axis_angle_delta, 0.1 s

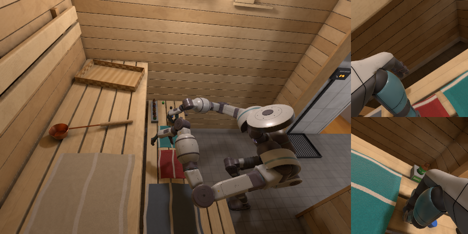R 723 -464 32, 1 0 -100, 99 -14 1, 3, tips 21 38 154, 29 52 151, 6 71 156. L 814 -105 167, 0 0 -100, -100 0 0, 119, tips 22 14 152, 30 -130 154, 6 -130 154. Base. Camera 867 707 1230, -10 -71 -69, -99 4 11

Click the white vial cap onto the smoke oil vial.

right position: -0.1 0.0 -0.8; rotation: -0.12 0.90 0.41 0.2; gripper: 0.0; thumb: 0.1 2.0 -0.6; index: 0.0 -0.2 0.0; middle: 0.1 -1.4 -0.7
left position: 0.0 0.0 0.0
base: 0.0 0.0 0.0
